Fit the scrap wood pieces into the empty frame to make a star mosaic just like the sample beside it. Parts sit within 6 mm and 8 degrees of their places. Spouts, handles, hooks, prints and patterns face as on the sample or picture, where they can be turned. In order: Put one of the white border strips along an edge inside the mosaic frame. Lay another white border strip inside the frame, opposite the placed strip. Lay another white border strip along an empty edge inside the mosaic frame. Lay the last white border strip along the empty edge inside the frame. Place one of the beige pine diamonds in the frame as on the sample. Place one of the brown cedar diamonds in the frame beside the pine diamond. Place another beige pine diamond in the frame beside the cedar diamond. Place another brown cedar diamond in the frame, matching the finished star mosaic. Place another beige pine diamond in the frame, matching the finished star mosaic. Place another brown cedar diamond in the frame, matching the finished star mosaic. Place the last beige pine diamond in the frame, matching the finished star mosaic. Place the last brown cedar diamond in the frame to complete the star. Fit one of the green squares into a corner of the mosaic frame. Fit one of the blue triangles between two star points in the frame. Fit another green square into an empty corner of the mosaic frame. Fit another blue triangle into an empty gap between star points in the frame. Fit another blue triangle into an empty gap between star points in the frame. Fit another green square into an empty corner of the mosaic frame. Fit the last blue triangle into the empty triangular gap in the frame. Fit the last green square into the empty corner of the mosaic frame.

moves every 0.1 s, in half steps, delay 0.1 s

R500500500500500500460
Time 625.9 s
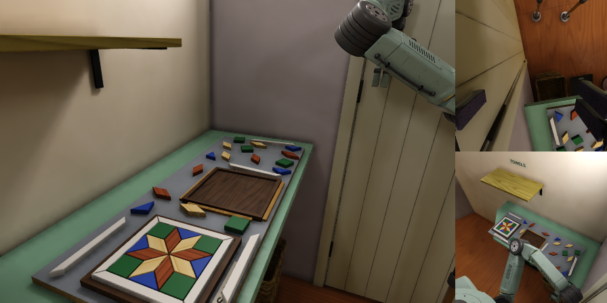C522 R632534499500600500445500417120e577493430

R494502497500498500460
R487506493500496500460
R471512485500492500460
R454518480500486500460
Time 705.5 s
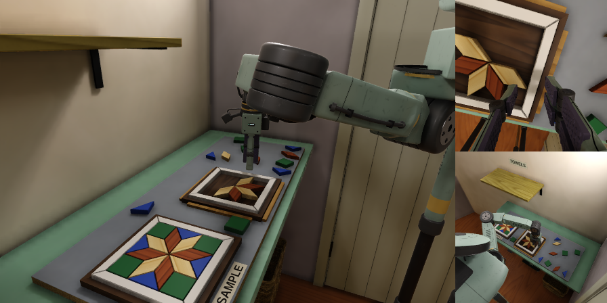C522 R520582445499600500525500597040e515515358

R568500585500554498500
R570500587502554500500
R570502587502554500500
R568502585500554498500
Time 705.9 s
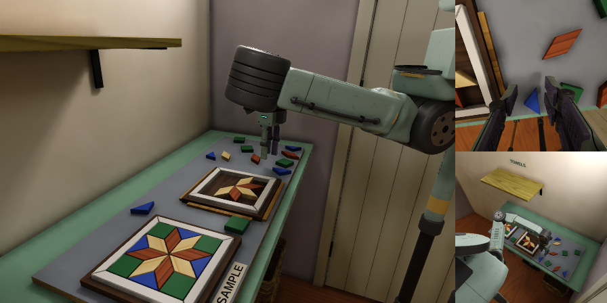C522 R535582464499600500562501579040e509516381

R570506585500556498500
R567510582502554500500
R560514572502546500500
R549514561502538500500
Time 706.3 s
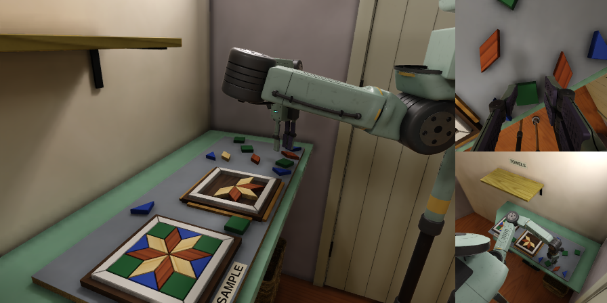C522 R550584483500600500588501547040e509518405

R532510541502526500500
R520508524500516498500
R509504511500508498500
hold
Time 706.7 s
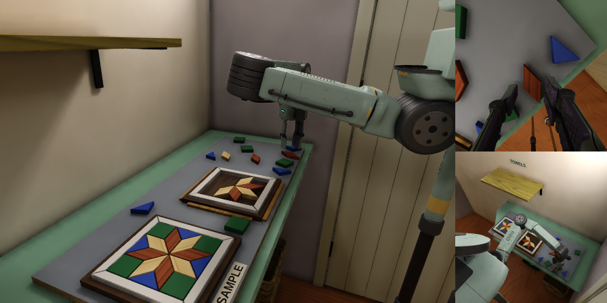C522 R556586491500600499595500530040e511519413

hold
hold
R498518500
R496534498502498500500
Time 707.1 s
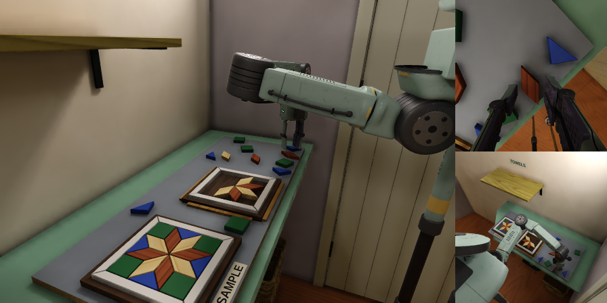C522 R556588491500600500595500530040e511520413

R498538498
R500528498500500500483
R502516500e498512502
R500508500e500512504
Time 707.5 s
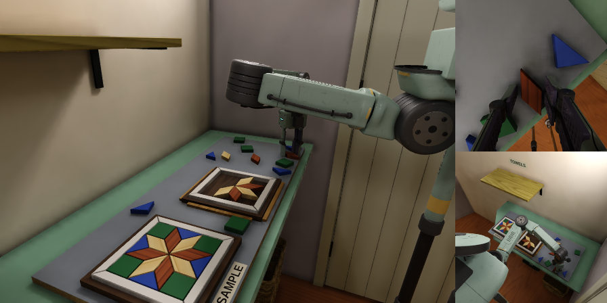C522 R556594490500600500595500531036e510523413

hold
hold
hold
R500502500500500500492
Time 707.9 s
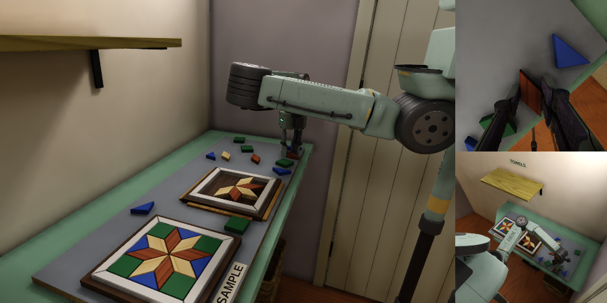C522 R556594490500600500595500531030e510524413

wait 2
R500492500
R498480500
R494466495500498500500
R489458489500494500500
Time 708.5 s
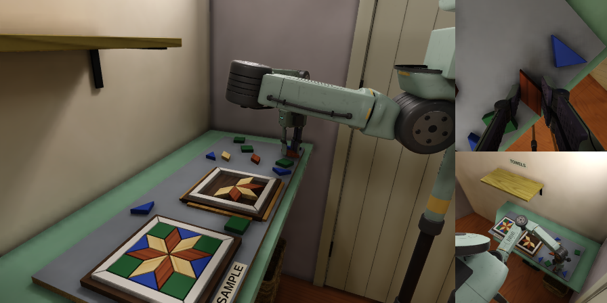C522 R556590490500600500595500531030e510522412

R476464474500490500500
R462474458500484500500
R443486441500478500500
R432496429498474500500
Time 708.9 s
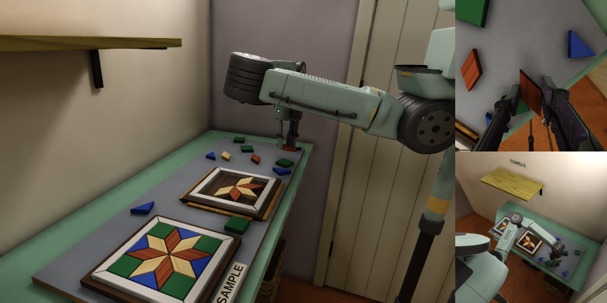C522 R547584481500600501591500542030e508519399

R425500423498470500500
R427500423498470500500
R425500421498470500500
R423500419500470502500e515506399
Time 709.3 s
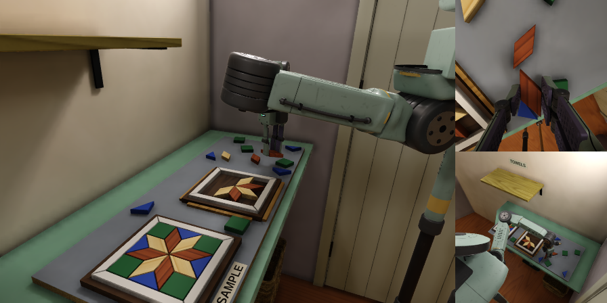C522 R533584466500600500581500559030e508518382

R423500421500470502500
R425500423498470500500
R423500421498470500500
R425502421500470500500
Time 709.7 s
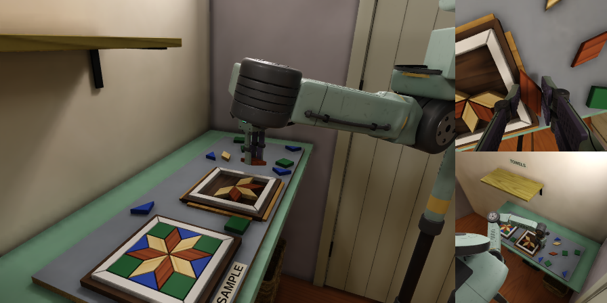C522 R514584446500600500562500578030e514519356

R427506423500472500500
R427510423498472502500
R434510432498474502500
R447510445500478500500
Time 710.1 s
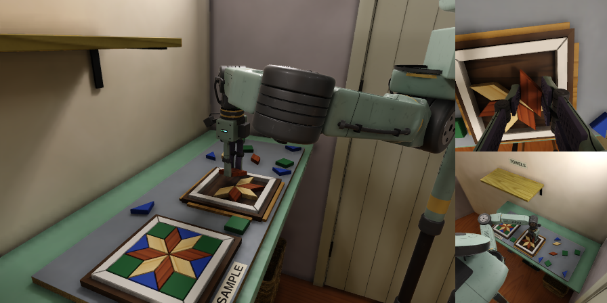C522 R498585430500600500545500590030e521520342

R463508462500486500500
R480506480500492502500
R491504491
hold
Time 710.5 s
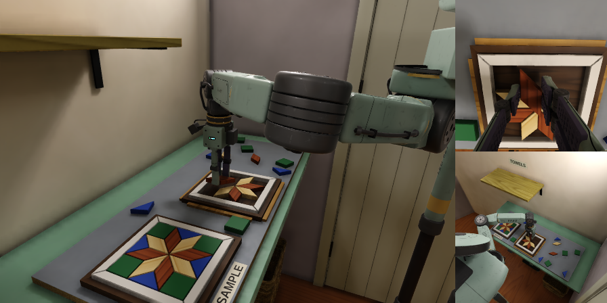C522 R493587424500600500538500593030e523521339

R500500500
hold
R500500500
R500506502
R498512502
R498518502
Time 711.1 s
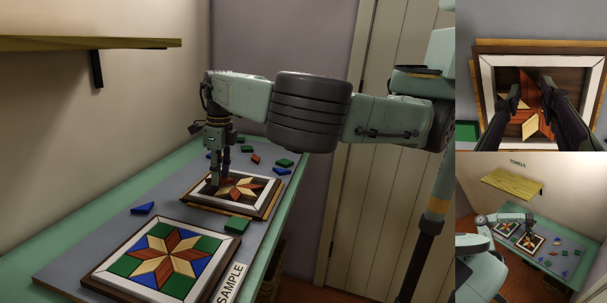C522 R493588424500600500538500593030e523522339

R500520500
R502518498
R502514496500502500500
R500508498
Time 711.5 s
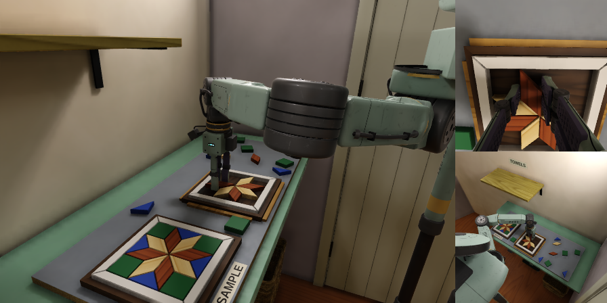C522 R493591424500600500538500593030e523523339

hold
R500502500
hold
R500502500500500500510
R500502500500500500507
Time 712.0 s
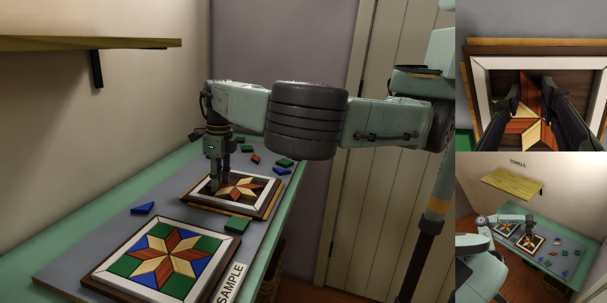C522 R493592424500600500539500592030e523524339

hold
hold
hold
hold
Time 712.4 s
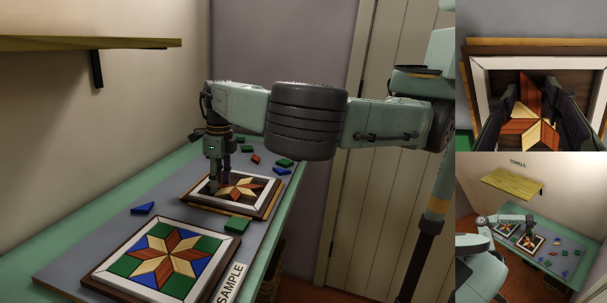C522 R493593424500600500539500592040e523524339

hold
hold
hold
R500486500
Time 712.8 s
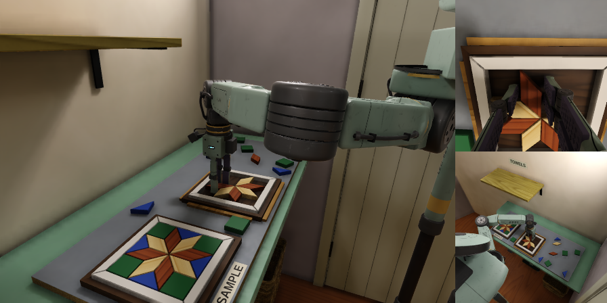C522 R493593424500600500539500592037e523524339

R500472502e500494502
R501460510500506500500
R504458524500516500504
R504470545500528500500
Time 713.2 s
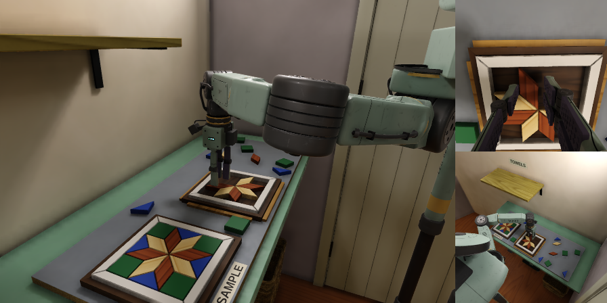C522 R493585427500600500544500590038e522521341

R504486563500538500500
R507496579498550500500
R508500589498558500500
R509500595500560500500
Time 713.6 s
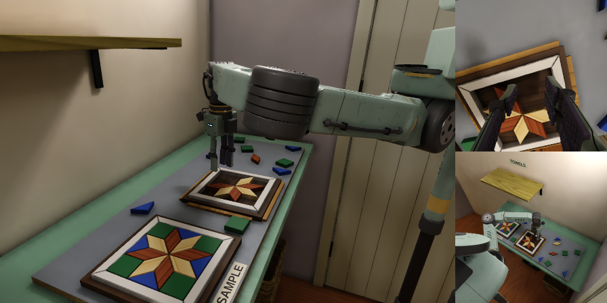C522 R494583443500600499573500569041e514521355

R509500597502562500500
R509500595502562500500
R509502593502560500500
R509506595500560500500
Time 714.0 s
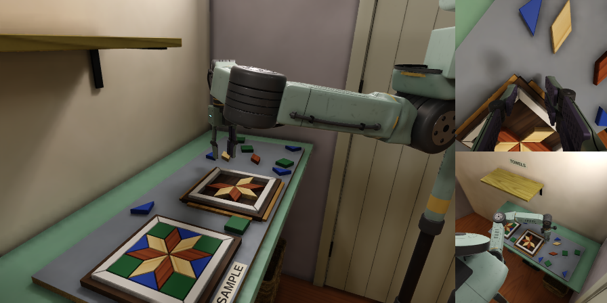C522 R496583464500600500596500528041e508523375

R507510593500558500500
R506512583502552500500
R506510565502542502500
R504508545502530502500
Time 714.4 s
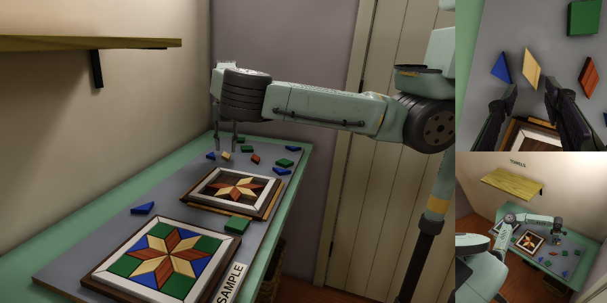C522 R498585482500600499599500489041e507525393

R502506526502516500500
R501504512502508500500
hold
R500500500
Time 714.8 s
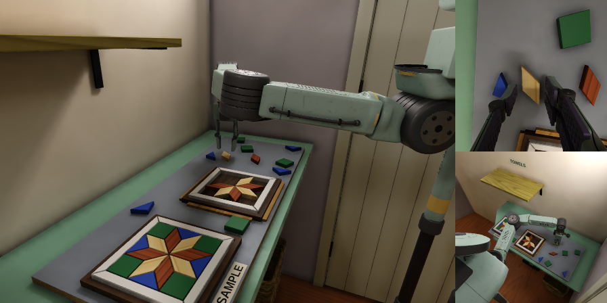C522 R498586486500600500598500481041e507526396

hold
R500502500
R500518500500498500500
R498534500
R498534500
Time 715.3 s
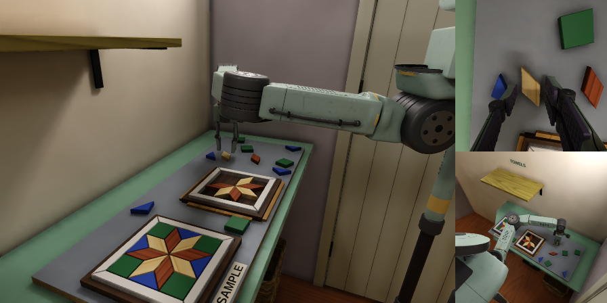C522 R498590486500600500598500482041e506528396

R500526500500500500482
R502518500
hold
hold
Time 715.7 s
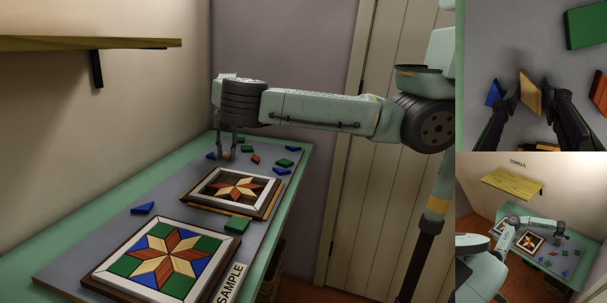C522 R498594486500600500598500482031e506530396

hold
R498490500
R498480498500498500492
R501470492
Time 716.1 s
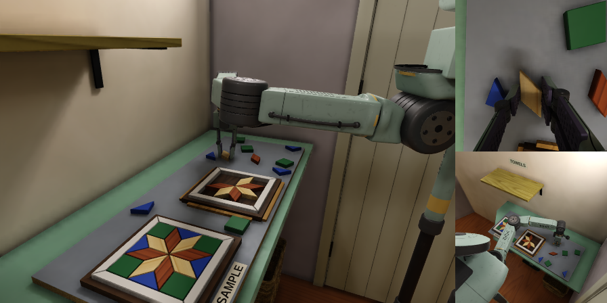C522 R498592486500600500598500483030e506529396

R499464484500496500500
R499466466500488500500
R499474446500482500500e501490446
R497488423500476500500e503500424
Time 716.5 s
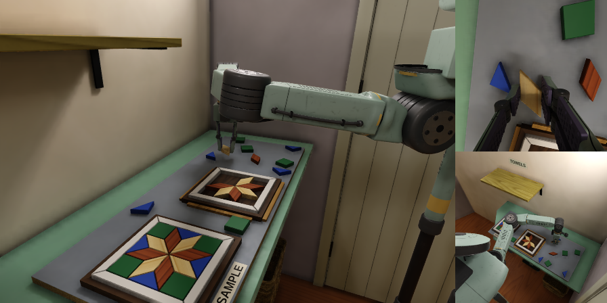C522 R498585478499600500600501490030e507525388

R497498405498472498500
R497500397500468498500
R497500397500468498500
R496504393498468498500
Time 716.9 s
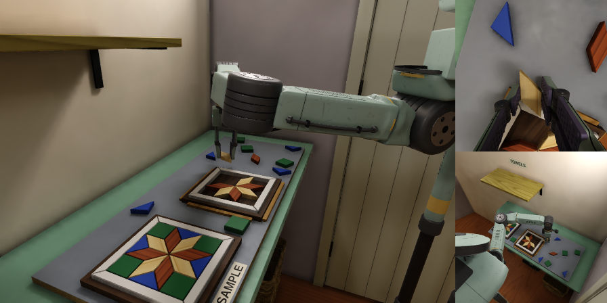C522 R498585459500600501599500511030e508525372

R496508395498468500500
R498508409498472500500
R499508428498476498500
R499508450498484498500
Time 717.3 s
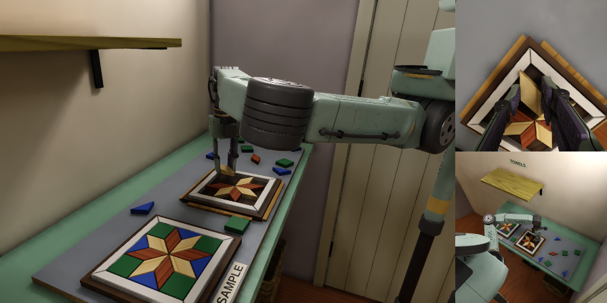C522 R497586438500600501595500533030e515525351

R499506470500492500500
R499502488500496500500
hold
R500500500
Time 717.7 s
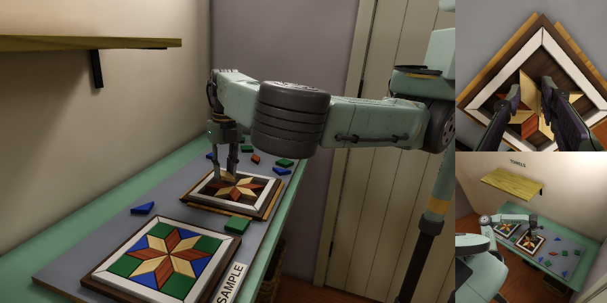C522 R497587432500600500592500539030e519525345

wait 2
R498506500
R498512500
R498518500
R500520500500502502500
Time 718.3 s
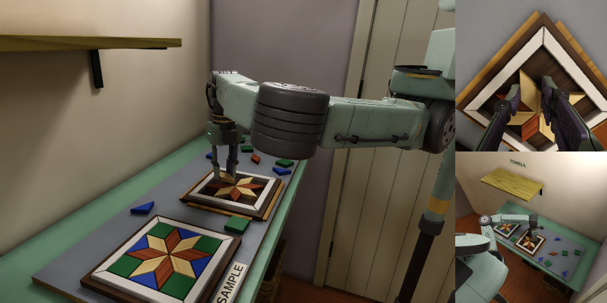C522 R496589432500600500592500539030e519526344

R500520500
R500516498
hold
R500502500
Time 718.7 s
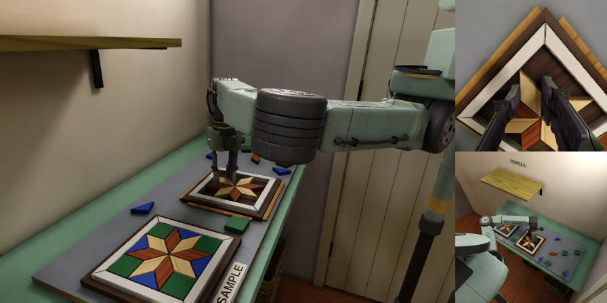C522 R497592432500600500593500538030e519528344

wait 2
R500502500500498500510
R500502500500498500507
R498502500500500500500
hold
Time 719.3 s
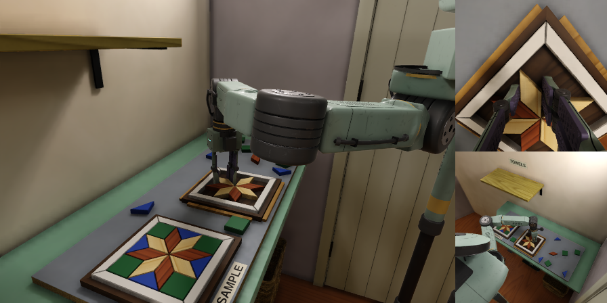C522 R497593432500600500592500539037e519528344

hold
hold
R500486500
R502472502
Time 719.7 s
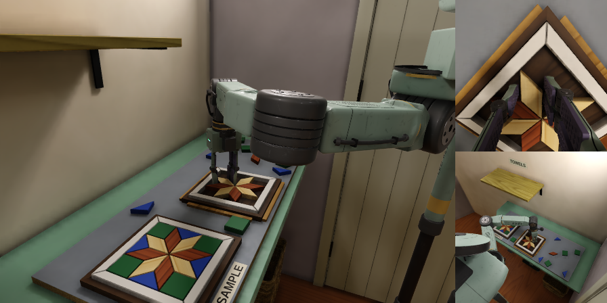C522 R496592432500600500592500538037e519527344

R507460511
R514458523500498500503
R522470540
R533484557500496500500
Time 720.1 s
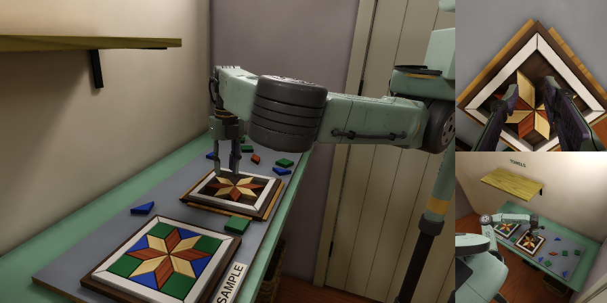C522 R499584437499600500592500539040e517523348

R543494574500494500500e470498567
R548498587500494500500e469496579
R550502589500494500500e472494584
R552504589500494498500
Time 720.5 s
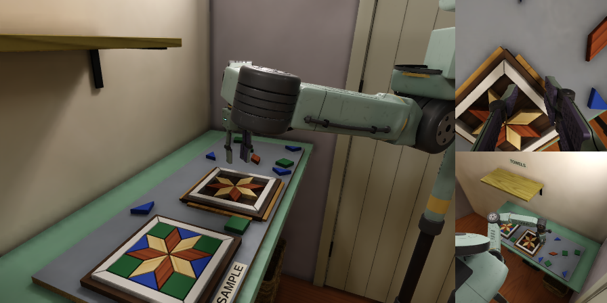C522 R509583455499600500590501543040e511521365

R550506587500494498500
R550508587500494500500
R543510576502494500500
R536510562502496500500
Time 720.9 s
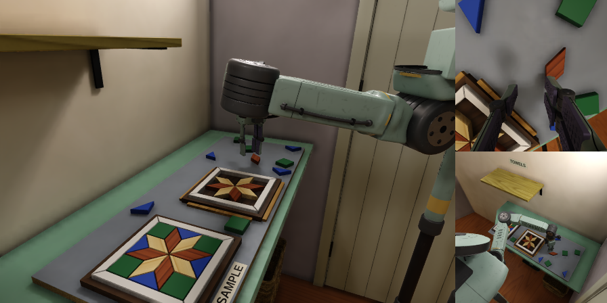C522 R520585473500600499588500547040e508521384

R524510542
R514506525502498500500
R507504511
hold
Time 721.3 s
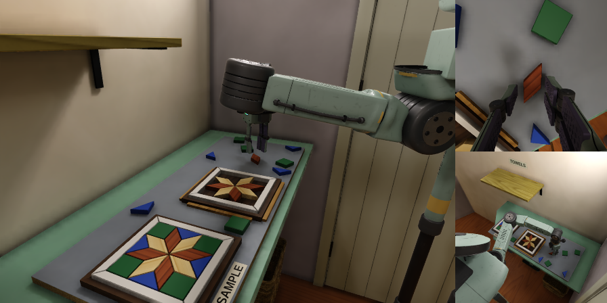C522 R524586480500600500587500549040e507521391

R500500500500500500500
hold
R500502500
R500516500
R500530500
R500532500
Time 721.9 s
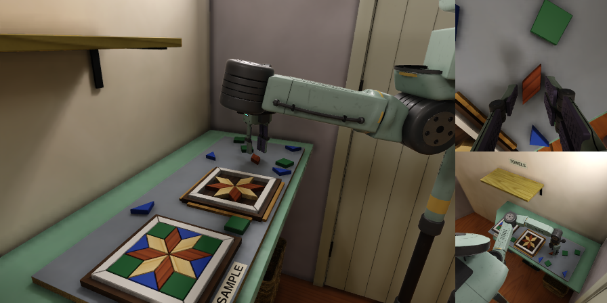C522 R524589480500600500587500549040e507523391

R500526500500500500483
R500514500
R500506500
R500502500
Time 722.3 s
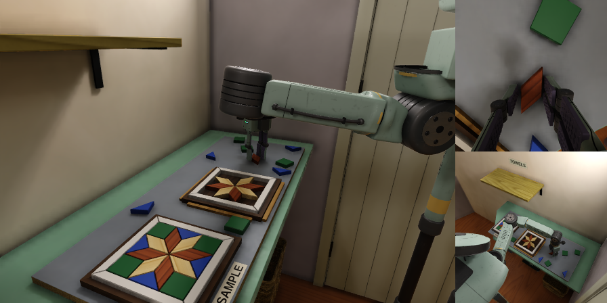C522 R524593480500600500587500549031e507524391

hold
hold
R500502500500500500492
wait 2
R500492500
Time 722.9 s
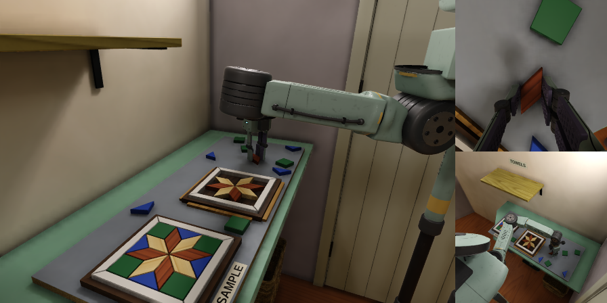C522 R524593480500600500587500549030e507524391

R500480500
R499468494
R493462487500502500500
R487466471
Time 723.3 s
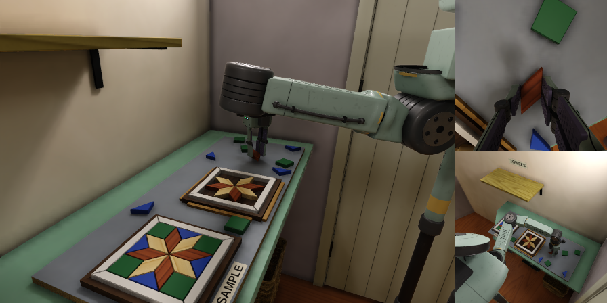C522 R523587478500600500588500548030e507521389

R480476452500504500500
R472486433500506500500
R465496422498506500500e508508418
R462500416498506500500
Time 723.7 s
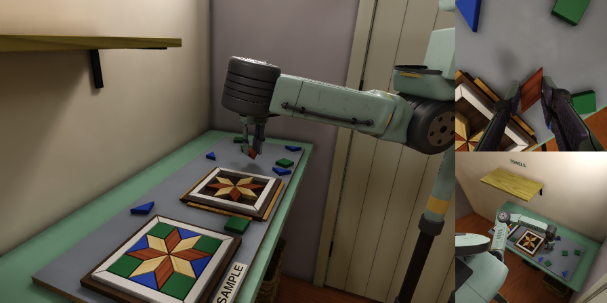C522 R517584465500600500589500545030e509521375

R460502410498506500500
R462504410500506500500
R462506414500508500500
R467508425498506500500
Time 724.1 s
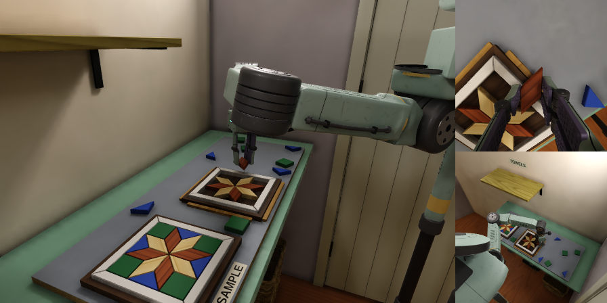C522 R509584445500600501592500540030e514522355

R472508437498504500500
R482506456
R488504475500502500500
R495502489
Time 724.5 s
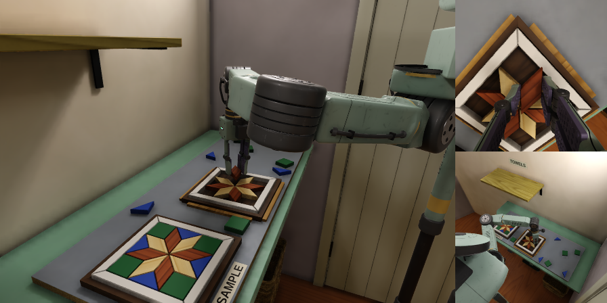C522 R504586435500600500592500538030e519524346

hold
R500500500
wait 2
R500504500
R498508500
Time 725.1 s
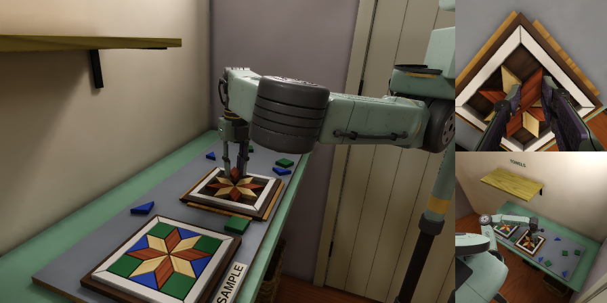C522 R504586435500600500593500538030e519524345

R500512500
R500514500
R500510500
R500508502
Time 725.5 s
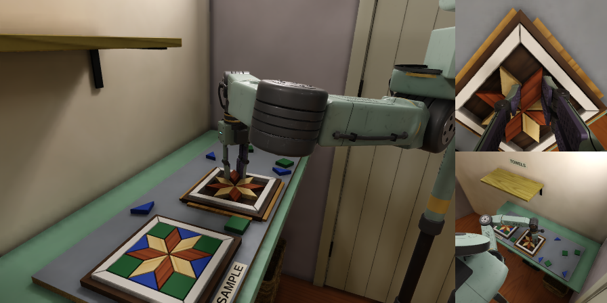C522 R504589435500600500593500538030e518525345

hold
R500502500
hold
hold
R500500500500500500510
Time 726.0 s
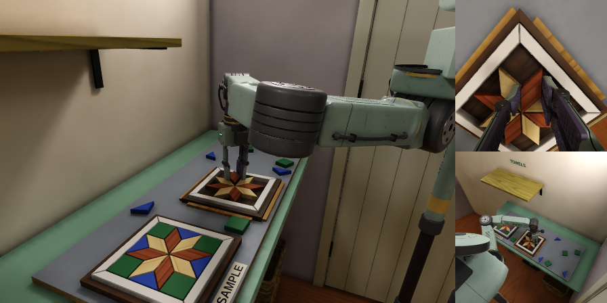C522 R504589435500600500593500538030e518525345

R500500500500500500507
hold
hold
hold
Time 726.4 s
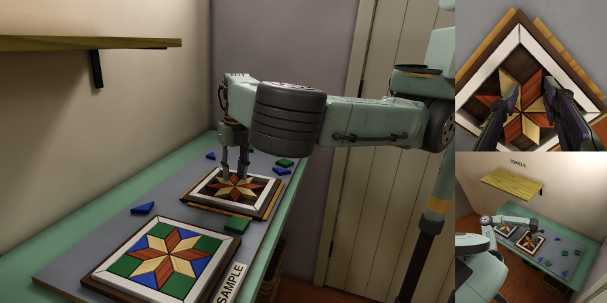C522 R504589435500600500593500538038e518525345

hold
R500490500
R500480502
R501470512500496500500
R503468528500492500517
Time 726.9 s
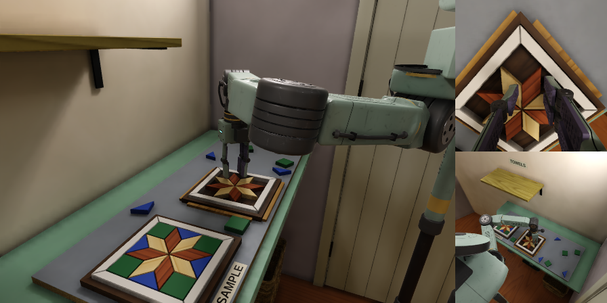C522 R504585436500600500592500539038e518523346

R503478551498484500500
R505490571500478500500
R508496589500472500500
R509498603500468500500e467500599
